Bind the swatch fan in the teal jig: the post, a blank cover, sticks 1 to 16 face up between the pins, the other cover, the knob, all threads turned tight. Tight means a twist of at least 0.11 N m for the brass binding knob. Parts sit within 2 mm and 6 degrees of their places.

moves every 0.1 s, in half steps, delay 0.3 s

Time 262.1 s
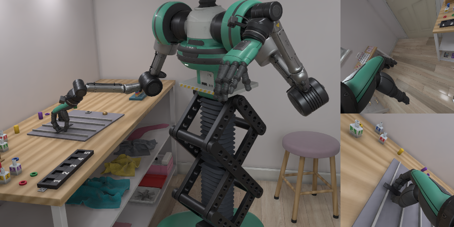C518 R372637631497600501406497535020t515529625i524564625m506564626r490540566l479539560e473596660 L538561479499600501579500561096t515512623i521394624m504394625r487393622l472396602e603578518

Rt501508497i499497499m500496498r500500499l500500499
Rt501515494i499494497m500494496r500500497l500500497
Rt502520493i498492497m500492496l501500497
R500488500t501518494r500500497
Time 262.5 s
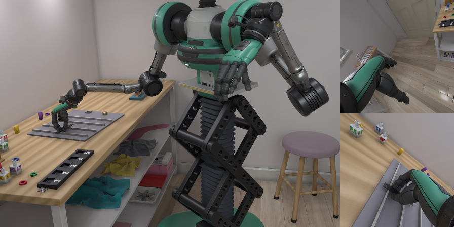C518 R372637631497600501406497535011t515533625i524560626m506559626r490540566l479539560e473596660 L538561479499600501579500561096t515512623i521394624m504394625r487393622l472396602e603578518

R502474502r500500497l501501497e495496510
R505454512m499491496r500500497
R512440525r500500497
R524440548r500500497l500500498
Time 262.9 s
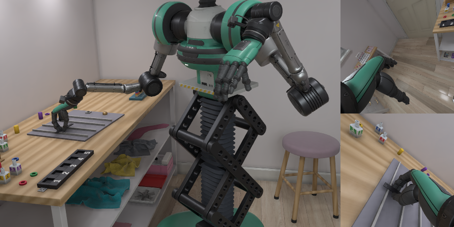C518 R372637631497600501406497535009t515536624i523560625m507559625r490540563l479539557e473596660 L538561479499600501579500561096t515512623i521394624m504394625r487393622l472396602e603578518

R538448573
R546458588500498500500r500501497l500500498
R548466592500496500500
R548474594
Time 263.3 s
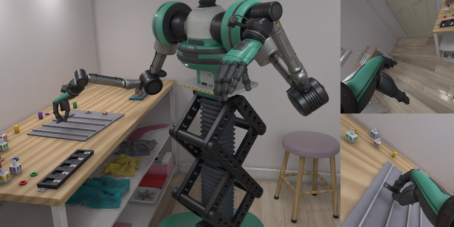C518 R374626636497600501406497535009t515536624i523560625m507559625r491540560l479540554e474595666 L538561478499600501579500561096t515512623i521394624m504394625r487393622l472396602e603578518

R550478594500498498500r499501499l500501499
R550482596500496498500
R550486596
R551490598502498500500r500502499l500501499e568480538
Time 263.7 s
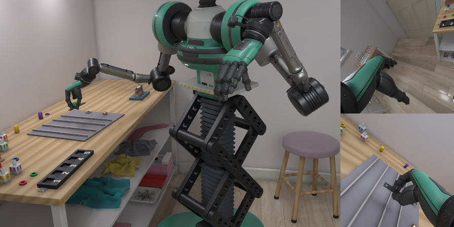C518 R384618655496600501406496533009t515536624i523560625m507559625r491541557l479540552e486594678 L538561479499600501579500561096t515512623i521394624m504394625r487393622l472396602e603578518

R551494598502498500500
R551496598500496500500
R551498598500496500500
R551500598
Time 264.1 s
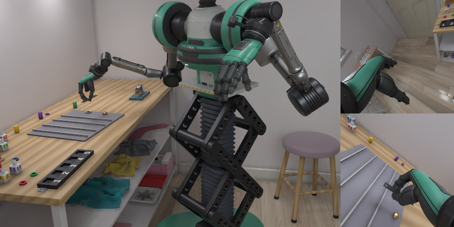C518 R395615676497600501405497531009t515536624i523560625m507559625r490542556l478541551e500591686 L538561479499600501579500561096t515512623i521394624m504394625r487393622l472396602e603578518

R551500598502498498500
R553500598500496498500
R553500598500496500500
R551500598
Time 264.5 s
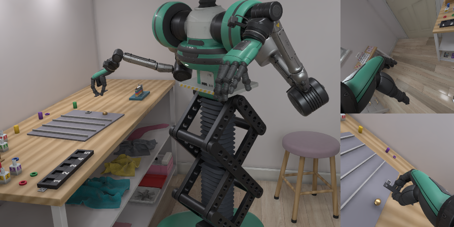C518 R406614697496600501404496529009t515536624i523560625m507559625r490543556l478542551e514586691 L538561479499600501579500561096t515512623i521394624m504394625r487393622l472396602e603578518

R550500596500498500500
R550500596500496500500
R551500598
R551500598502498500500
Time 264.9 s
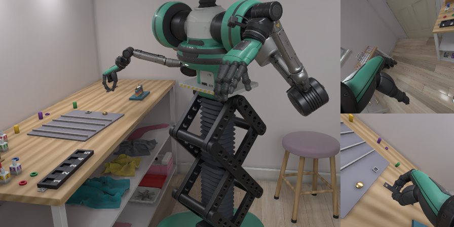C518 R417614718497600501404497526009t515536624i523560625m507559625r490543556l478542551e523581693 L538561479499600501579500561096t515512623i521394624m504394625r487393622l472396602e603578518

R550500596502498500500
R550500596
R553500598500498500500
R550504596500498500500
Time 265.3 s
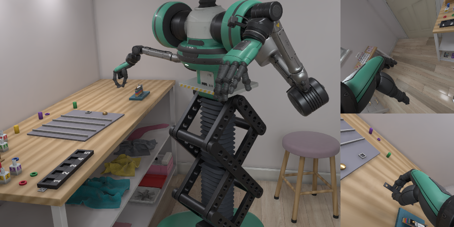C518 R428614739497600501403497524009t515536624i523560625m507559625r490543556l478542551e528575697 L538561479499600501579500561096t515512623i521394624m504394625r487393622l472396602e603578518

R548506592
R541510577
R531512558
R519510534
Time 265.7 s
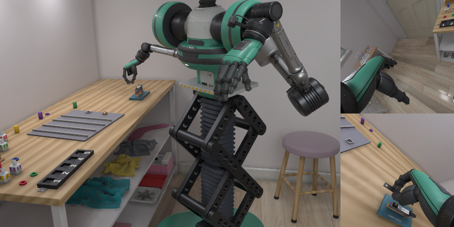C518 R439615760497600500403497522009t515536624i523560625m507559625r490543556l478542551e527571701 L538561479499600501579500561096t515512623i521394624m504394625r487393622l472396602e603578518

R510506519
R505504510
hold
hold
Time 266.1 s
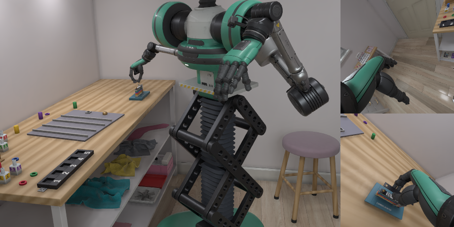C518 R446617773496600500403496522009t515536624i523560625m507559625r490543556l478542551e523569704 L538561479499600501579500561096t515512623i521394624m504394625r487393622l472396602e603578518

R500500500
hold
R500500500500498500500
hold
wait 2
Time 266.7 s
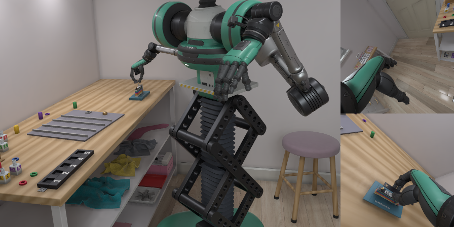C518 R447617774497600501403497522009t515536624i523560625m507559625r490543556l478542551e522569705 L538561479499600501579500561096t515512623i521394624m504394625r487393622l472396602e603578518

R502502500t500516494
R502506498
R502508498
R502510500
R502514500500502500500
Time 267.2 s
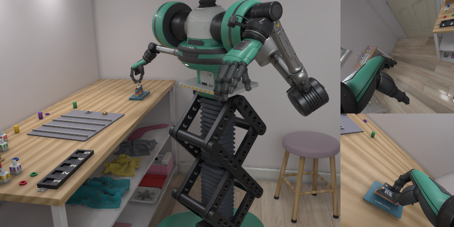C518 R447618774497600501402497522009t515536624i523560625m507559625r490543556l478542551e522569705 L538561479499600501579500561096t515512623i521394624m504394625r487393622l472396602e603578518

R500516500
R498514500
R498510500
R500508500
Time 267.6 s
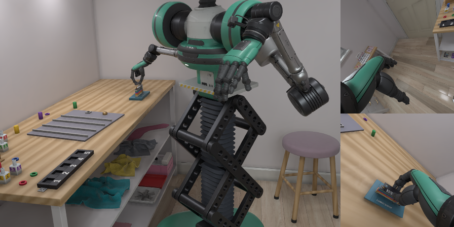C518 R447621774497600501403497522009t514535624i523560625m507559625r490543556l478542551e522569704 L538561479499600501579500561096t515512623i521394624m504394625r487393622l472396602e603578518

R500506500
R500506500
Rt502516494i500492497
hold
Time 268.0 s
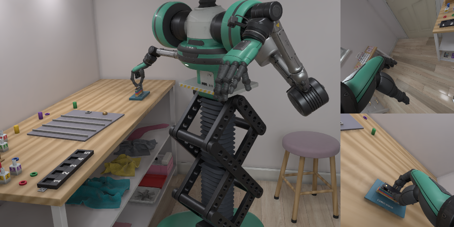C518 R447623774497600501403497522009t514535624i523560625m507559625r490543556l478542551e521570704 L538561479499600501579500561096t515512623i521394624m504394625r487393622l472396602e603578518

hold
hold
R500502500
R500504500
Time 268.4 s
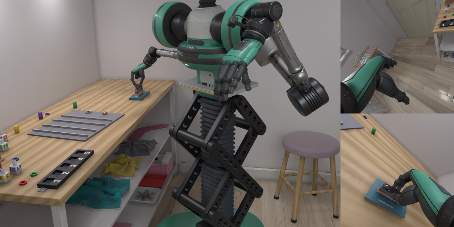C518 R447623774497600501403497522009t515535624i524559625m507559625r490543556l478542551e521571704 L538561479499600501579500561096t515512623i521394624m504394625r487393622l472396602e603578518

R500506500
R500506500
R500504500
R498504502
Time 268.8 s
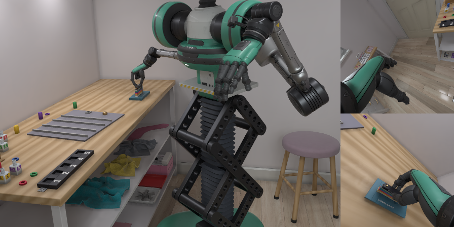C518 R447624774497600501403497522009t515535624i525559625m507559625r490543556l478542551e521571703 L538561479499600501579500561096t515512623i521394624m504394625r487393622l472396602e603578518

R500504502
R500504500
hold
Rt503517495
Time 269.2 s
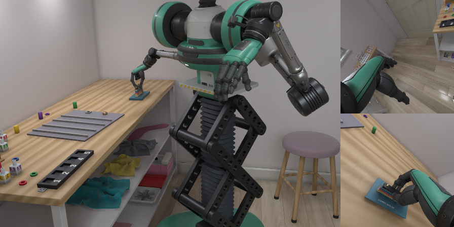C518 R447625774497600501403497522009t515535624i525559625m507559625r490543556l478542551e520571703 L538561479499600501579500561096t515512623i521394624m504394625r487393622l472396602e603578518

hold
hold
Rt501509497i499496499m499496498
R500500500500498500500t499500500i500499500m500500501
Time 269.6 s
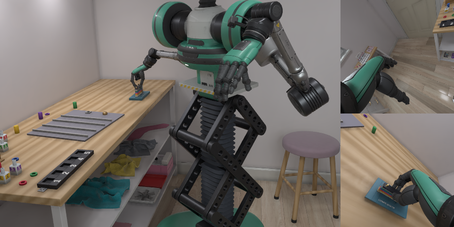C518 R447626774497600501403496522009t515535624i525559625m507559625r490543556l478542551e520571703 L538561479499600501579500561096t515512623i521394624m504394625r487393622l472396602e603578518

Rt499499500i500501500m500501500
Rt500499500i500502500m500502500
Rt500498499m500502499
Rt500498500i500503500m500503500
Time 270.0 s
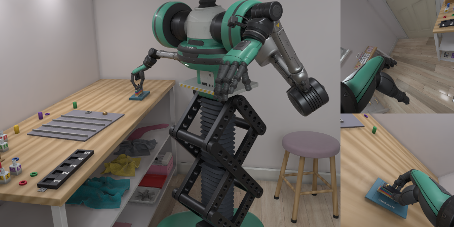C518 R447626774497600501402497522011t515534625i525560625m506560626r490543556l478542551e520571703 L538561479499600501579500561096t515512623i521394624m504394625r487393622l472396602e603578518

Rt500497500i500503500m500503500
Rt500497500i500502500r500499502l500499501
R500488498t500495500i499504500m500504500r500498506l500498505
R497468494t500493500i499507500m500507500r500499505l500499504
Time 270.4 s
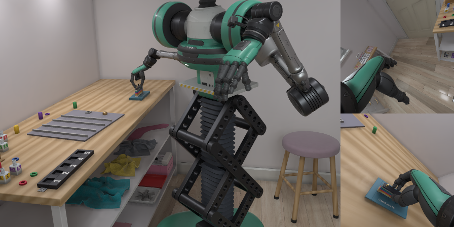C518 R447626774497600501402497521016t515532624i525562625m506563625r490543556l478542551e520571703 L538561479499600501579500561096t515512623i521394624m504394625r487393622l472396602e603578518

R490458479t500494500r500499503l501499506
R480460452r500500502
R470472426r500500502l501499504
R460486409500502500500r500500502l500500502
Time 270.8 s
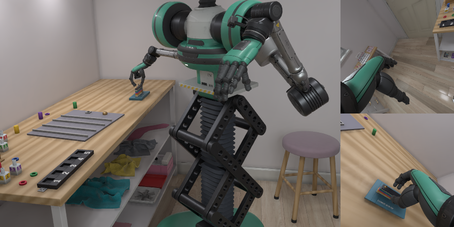C518 R446621773497600501402496522028t515526625i524568625m506569625r490541561l478540555e521570704 L538561479499600501579500561096t515512623i521394624m504394625r487393622l472396602e603578518

R455496401498504498500r500500502
R455500397498506498500r500500502l500500501
R455500399498506498500r500500502
R455500399498506500500
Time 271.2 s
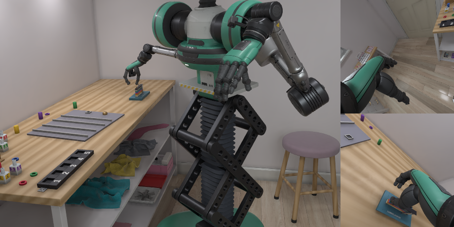C518 R439617757497600501403497523033t515523624i524571625m506571625r490541563l479539559e528572700 L538561479499600501579500561096t515512623i521394624m504394625r487393622l472396602e603578518

R455500399498506500500r500499501
R457504399500506498500
R457506399500506498500
R455508399498506498500
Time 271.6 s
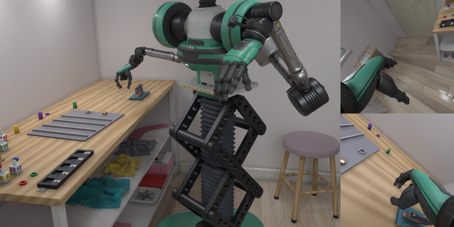C518 R430617735498600501404498527033t515523624i524571625m506571625r490541565l479539560e530576695 L538561479499600501579500561096t515512623i521394624m504394625r487393622l472396602e603578518

R455514399498506498500
R455518399500506498500
R458522405e470510503
R462526413500504500500e472488528
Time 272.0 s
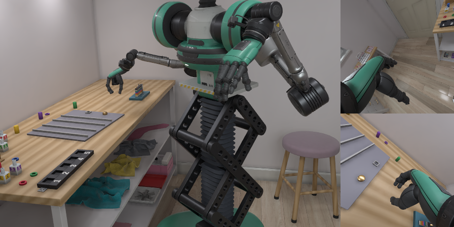C518 R421618713499600500405499532033t515523624i524571625m506571625r490540566l479539560e527582690 L538561479499600501579500561096t515512623i521394624m504394625r487393622l472396602e603578518

R472528434e476492520
R482526457498500500500
R490520479
R497514492
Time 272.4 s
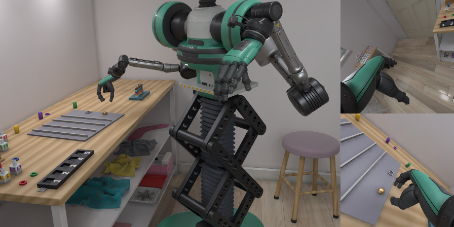C518 R412623694500600501406500535033t515523624i524571625m506571625r490540566l479539560e520584691 L538561478499600501579500561096t515512623i521394624m504394625r487393622l472396602e603578518

hold
hold
R500500502
hold
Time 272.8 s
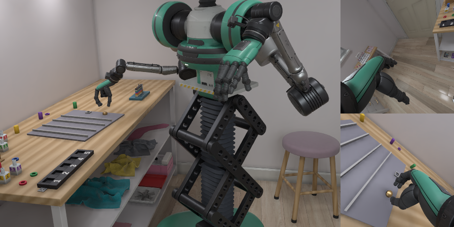C518 R410627690500600500406500535033t515523624i524571625m506571625r490540566l479539560e518585690 L538561479499600501579500561096t515512623i521394624m504394625r487393622l472396602e603578518

hold
R500508500
R500518502
R500532502
R500540502
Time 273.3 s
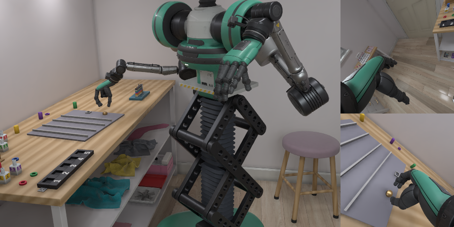C518 R410628690500600500406500535033t515523624i524571625m506571625r490540566l479539560e518585690 L538561479499600501579500561096t515512623i521394624m504394625r487393622l472396602e603578518

R500536500
R500526500
R500514500
R500508500
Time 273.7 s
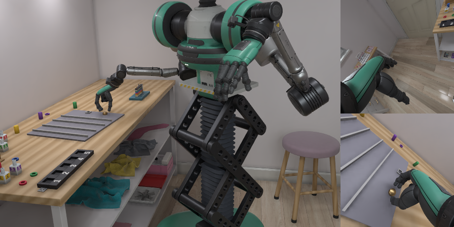C518 R411635690500600500406500535033t515523624i524571625m506571625r490540566l479539560e518586688 L538561479499600501579500561096t515512623i521394624m504394625r487393622l472396602e603578518

hold
Rt500503500i500497500m500497500
Rt500505500i500495500m500495500
Rt500505500m500495500
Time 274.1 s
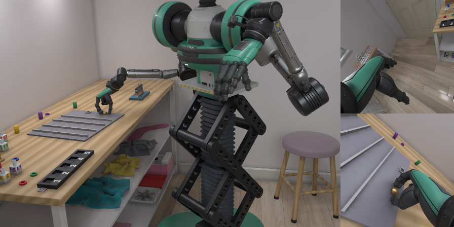C518 R410638690500600500406500535033t515523624i524571625m506571625r490540566l479539560e518587687 L538561479499600501579500561096t515512623i521394624m504394625r487393622l472396602e603578518

Rt500505500i500495500m500494500
Rt500502500i500499500m500499500
Rt501506498i500497499m500497498r500500499l500500499
Rt501510497i499495499m500496498r500500497l501500497
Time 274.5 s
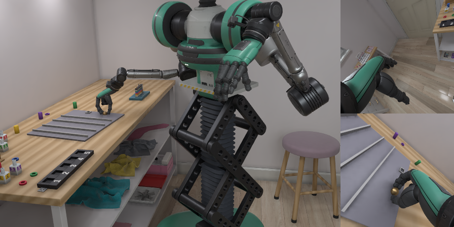C518 R410638690500600500406500535023t515528624i524566625m506566625r490540566l479539560e518587687 L538561479499600501579500561096t515512623i521394624m504394625r487393622l472396602e603578518

Rt501511497m500495498
Rt500509498i499495499r500500497l501501497
R500498500m499495499r500500497l501500497
R500488500
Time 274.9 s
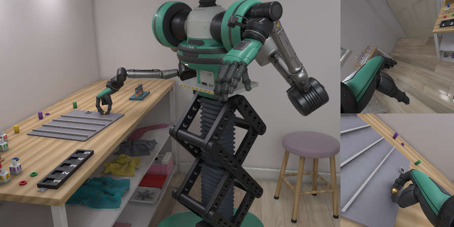C518 R410638690500600500406500535018t515531624i524564625m507564625r490540564l479539558e518587687 L538561479499600501579500561096t515512623i521394624m504394625r487393622l472396602e603578518

R500474502i499495498r500500497l500500498
R505452512t501510497i499494498m500495498r500500497l500500498
R512434527
R525434554500498500500r500501498l500501498
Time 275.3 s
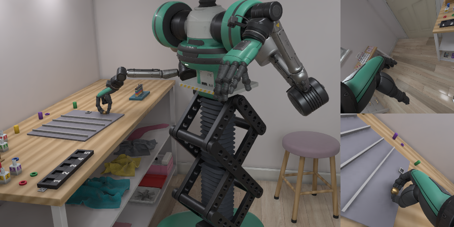C518 R410636690500600500406500535018t515531624i523564625m506563625r490540561l479539555e518587688 L538561479499600501579500561096t515512623i521394624m504394625r487393622l472396602e603578518

R537444577500496500500
R544454593500496500500
R544460597500496500500r499501499l500501499
R545466599500494500500
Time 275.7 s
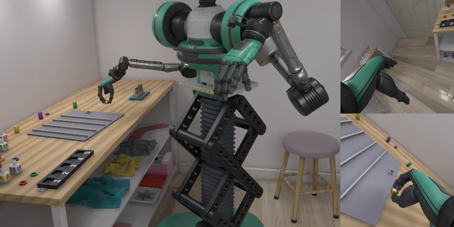C518 R414624699500600500406500534018t515531624i523564625m506563625r491540558l479540552e521583692 L538561478499600501579500561096t515512623i521394624m504394625r487393622l472396602e603578518

R545472601500494498500
R547478602500494498500r500502499l500501499
R547482602500494500500e512488503
R547488602500494500500e504502498
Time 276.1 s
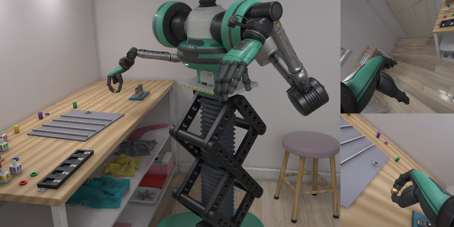C518 R424616719500600500405500530018t515531624i523564625m506563625r490541557l478541551e529573697 L538561479499600501579500561096t515512623i521394624m504394625r487393622l472396602e603578518

R547494600500496500500e492514495
R547500602502496500500e486506503
R547506598500496500500
R539510583
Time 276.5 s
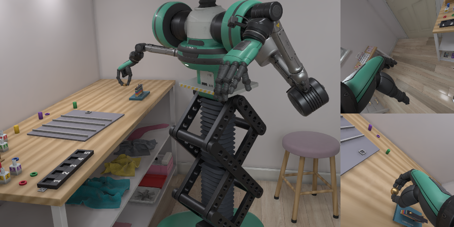C518 R434612741500600500403500526018t515531624i523564625m506563625r490543556l478542551e532569699 L538561479499600501579500561096t515512623i521394624m504394625r487393622l472396602e603578518

R530512564
R520510540
R512506521t500510498
R505504510t499508498i500495499m500496499
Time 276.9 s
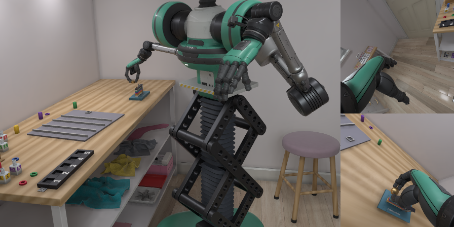C518 R443614760500600499403500524018t515531624i523564625m506563625r490543556l478542551e529569701 L538561479499600501579500561096t515512623i521394624m504394625r487393622l472396602e603578518

R500502504502500500500t499507498i500496499m500497499
hold
R500498500l500500501
hold
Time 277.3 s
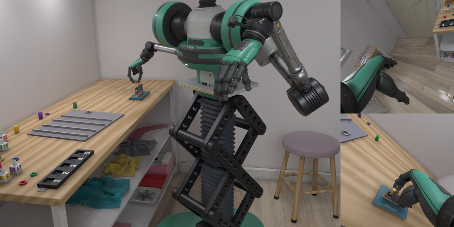C518 R445615765500600500403500524018t514531624i524563625m506563625r490543556l478542551e527568702 L538561479499600501579500561096t515512623i521394624m504394625r487393622l472396602e603578518

hold
R500506500
R500514500
R500518500t502507499
R502518500
